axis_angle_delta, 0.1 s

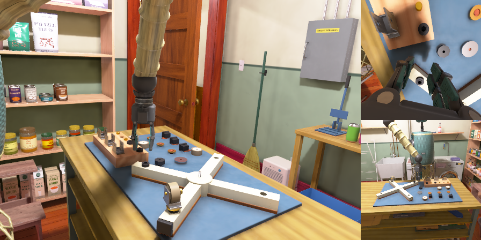R 605 -83 116, 0 -1 -100, 87 -50 0, 43. Base. Camera 205 -921 449, 54 81 -25, 84 -54 5

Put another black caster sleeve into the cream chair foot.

position: 1.5 4.8 -0.4; rotation: 0.93 0.38 0.03 0.2
base: 0.0 0.0 0.0
